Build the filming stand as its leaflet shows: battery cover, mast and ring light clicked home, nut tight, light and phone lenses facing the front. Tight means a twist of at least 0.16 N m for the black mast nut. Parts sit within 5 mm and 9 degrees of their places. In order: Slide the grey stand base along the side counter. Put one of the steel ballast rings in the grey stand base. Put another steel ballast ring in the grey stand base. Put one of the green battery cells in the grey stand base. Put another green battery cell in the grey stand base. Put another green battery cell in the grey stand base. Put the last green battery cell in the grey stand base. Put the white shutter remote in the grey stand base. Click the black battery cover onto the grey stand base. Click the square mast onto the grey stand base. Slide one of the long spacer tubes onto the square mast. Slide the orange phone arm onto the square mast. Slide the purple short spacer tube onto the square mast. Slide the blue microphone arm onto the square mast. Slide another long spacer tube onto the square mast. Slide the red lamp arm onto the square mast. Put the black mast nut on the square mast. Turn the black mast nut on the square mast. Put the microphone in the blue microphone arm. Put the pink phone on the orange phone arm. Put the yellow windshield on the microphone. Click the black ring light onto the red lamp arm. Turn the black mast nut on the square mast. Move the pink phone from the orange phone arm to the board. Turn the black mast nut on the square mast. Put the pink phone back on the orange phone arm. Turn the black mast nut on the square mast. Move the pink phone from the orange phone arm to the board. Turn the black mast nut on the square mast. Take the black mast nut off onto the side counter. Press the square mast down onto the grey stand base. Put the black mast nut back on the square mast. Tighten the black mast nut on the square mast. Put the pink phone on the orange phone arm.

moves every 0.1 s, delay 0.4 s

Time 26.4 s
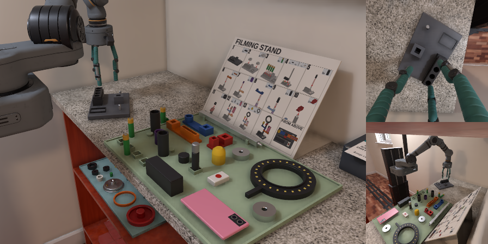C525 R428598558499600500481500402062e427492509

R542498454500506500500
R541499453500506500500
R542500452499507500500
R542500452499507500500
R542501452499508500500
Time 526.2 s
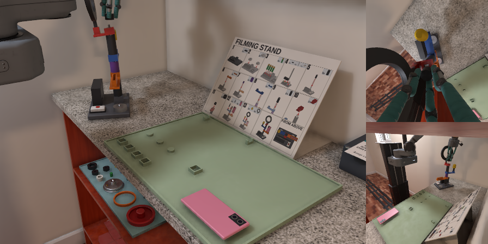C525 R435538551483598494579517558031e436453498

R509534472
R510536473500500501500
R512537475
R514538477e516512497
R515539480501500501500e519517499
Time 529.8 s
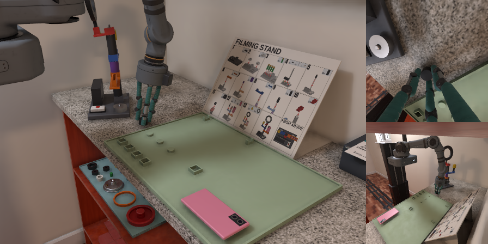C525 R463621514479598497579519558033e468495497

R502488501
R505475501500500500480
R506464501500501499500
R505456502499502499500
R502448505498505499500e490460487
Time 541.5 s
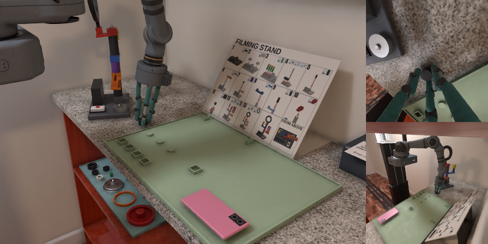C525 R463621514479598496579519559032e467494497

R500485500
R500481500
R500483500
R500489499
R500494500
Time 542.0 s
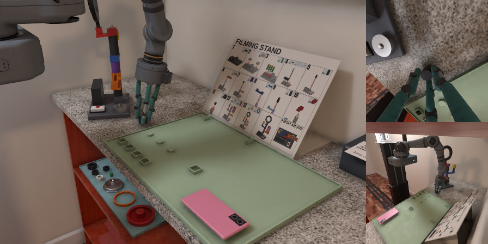C525 R463617514479598497579519559032e467491496

hold
hold
hold
R500486500500499500500
R499470501500497500500
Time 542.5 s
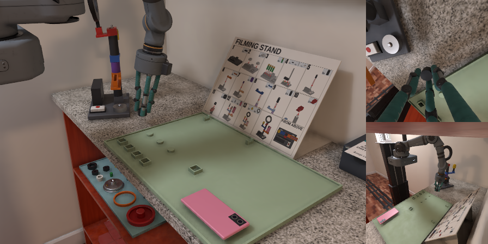C525 R463612514479598496579519559032e467486495

R497455503500492499500
R494445504500487499500
R491440507499483500500
R490439509499481500500
R489439511499479500500
R487440513498478500500
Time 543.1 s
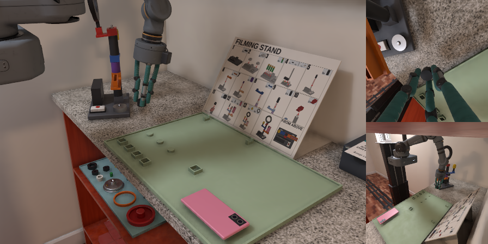C525 R462597514481598496574517565032e462471491

R485441516498478500500
R482443519498479501500
R480446524498481501500
R478451529498483501500
R475464537498488501500
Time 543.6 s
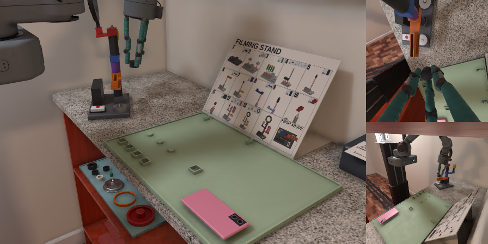C525 R456564520484598489546517587031e449453486

R472478545499493500500
R473492546
R477501542500499500500
R483507530
R488509519
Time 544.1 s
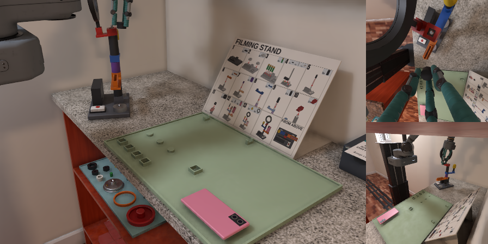C525 R443538538487598483518519597031e438453495

R494506509
hold
R499500500
hold
hold
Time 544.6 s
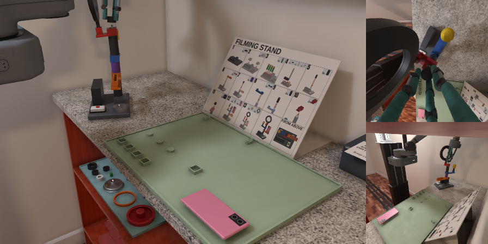C525 R435541552487598482517520597031e432461508

hold
R501500500500504500500
R501500500500509500500e505502496
R501500500501515499500
R501501499502519499500
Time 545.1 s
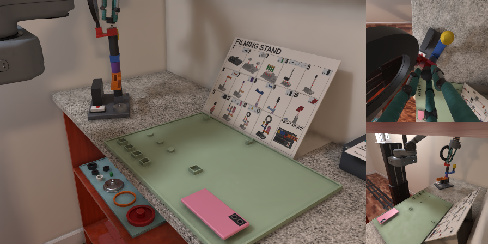C525 R434541552487598483517519597031e432460508

R500500499503523498500
R500500499503525496500
R499499499503526495500
R499499499504525494500
R499500499503521493500
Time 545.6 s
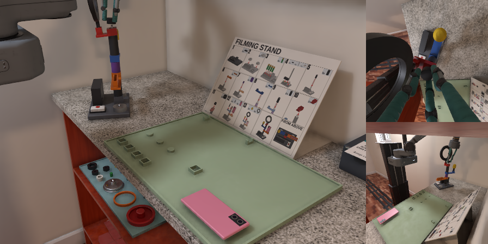C525 R435541552486599491549515586031e435458503

R500500499502517494500
R500500500501513495500
R500500500501508496500
hold
R499500500500501500500
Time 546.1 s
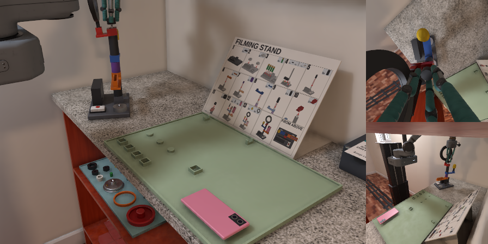C525 R435541551494600499578505562031e432452496

R500500500
hold
hold
R500500500498500501500
R500500500497500503500
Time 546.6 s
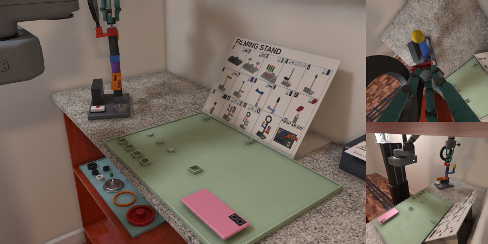C525 R435541551497600501583502556031e431451495

R500500501497501504500
R501500501498501503500
R501501500499500502500
R500502499
R499502500
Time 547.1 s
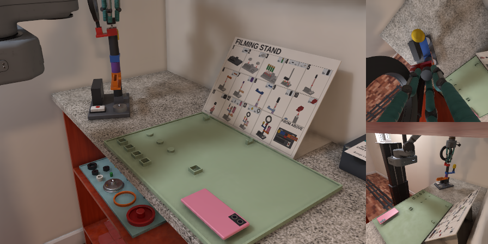C525 R435541552494600497583507556031e432453497

R499502500
R500503500
R501503500
R500503500
R500503500
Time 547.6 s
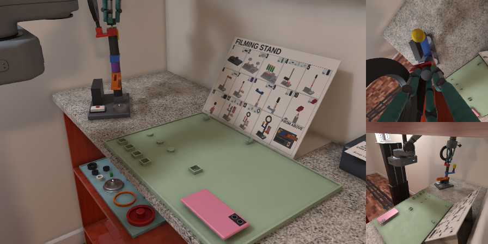C525 R435542552492600496583509556031e432454498

R500503500
R500502500
R500502500
hold
hold
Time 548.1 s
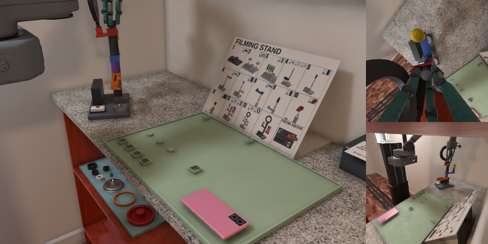C525 R435544552492600496583509556031e433454499

R500501500499500499500
R500502500497501499500
R500502500498506499500
R500502500499513500500
R500502500499521500500
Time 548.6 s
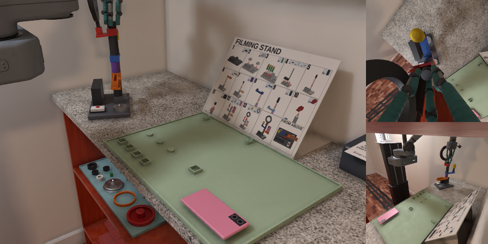C525 R435544552492600496583509556031e432454499

R500503500499528500500
R500503500500534500500
R500503500500536500500
R500502500500530501500
R500501500500522501510
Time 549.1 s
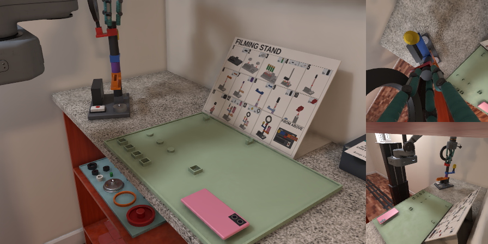C525 R435544552492600497595509529031e432454499

R500501500500512500507
hold
hold
R500499500500498501500
R500499500501488502500
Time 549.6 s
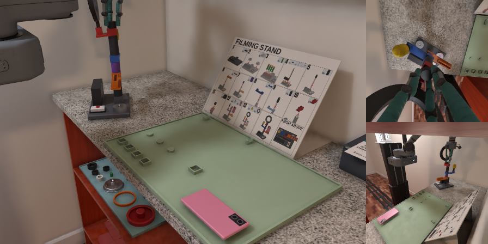C525 R435545551491600501598509483035e433452496

R501499501502476503500
R501500501503463504500
R501500500504455506500
R501501500503451507500
R501500501501450507500
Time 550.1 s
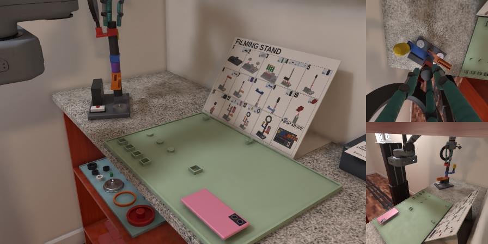C525 R435544552488599500599512508038e434453497

R499501502500450504500
R499501502500451502500
R498500501500458500500
R499500500500468500500
R500500499500482500500
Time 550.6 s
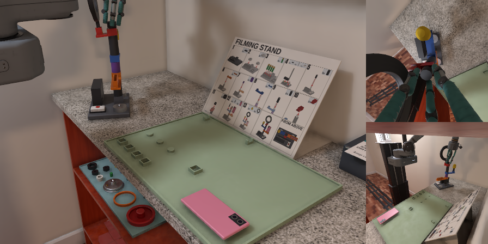C525 R435544552482598489552519583038e436459503

R501500500500494500490
hold
hold
hold
R500500500
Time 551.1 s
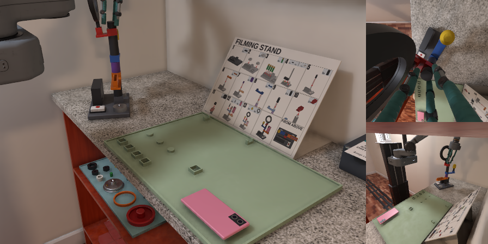C525 R435544552487598483516519597038e433462508

hold
R500500500500500500505
hold
hold
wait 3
R500500501500502500500
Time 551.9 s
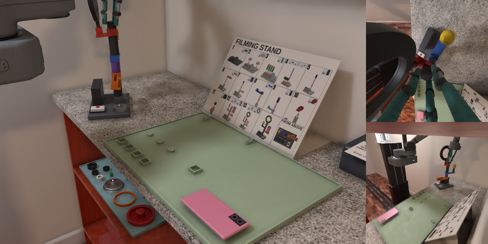C525 R435544552488598482516519597032e433462508

R500501501500508500500
R500502500500516500500
R501502500500526500500
R501503500500535500500e511497486
R501503500500542500500
R501503500500546500500
R500503500500548500500
R500503500500547500500
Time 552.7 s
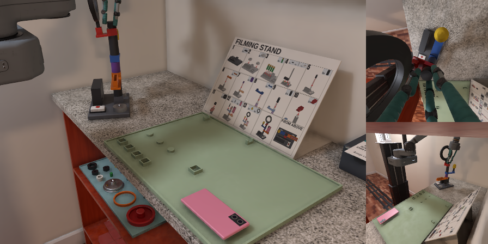C525 R435544552483598488551519584032e436461505

R500503499500544500500
R500503500500539500500
R500502500500530500500
R500501500500522501500
R500501500499512501500
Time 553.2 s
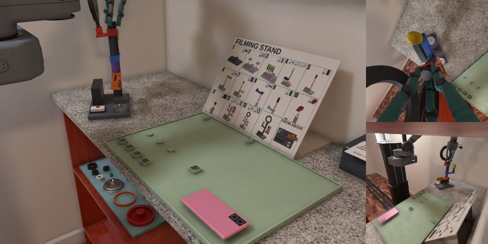C525 R435544552480598504595519524032e438453493

hold
hold
R500501500500500500510
R500501500500500500506
hold
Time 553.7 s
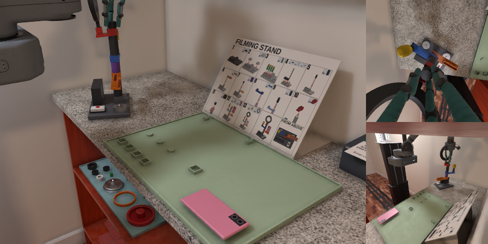C525 R435544551483598512597519483032e437450489

hold
R500500500500498500500
R500499500500488500500
R500498501500475500500
R500499502500463500500
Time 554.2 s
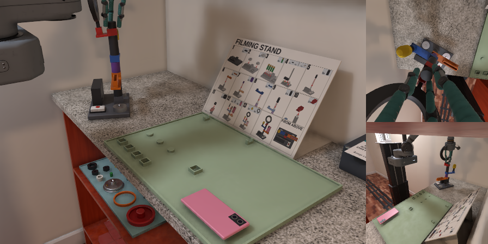C525 R435545551483598512597519483038e437450489

R500501502500454500500
R500501501500450500500
R500500501500450500500
R500500501500450500500
R499500501499451500500
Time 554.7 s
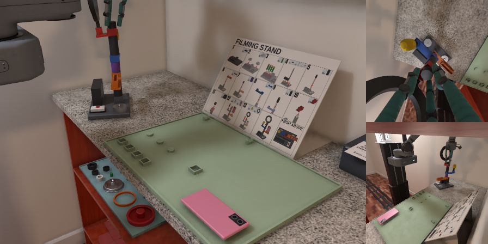C525 R435544552479598504595519525038e438455496

R499501501499458500500
R499501501500468500500
R500500500500483500500
R501500499500495500486
hold
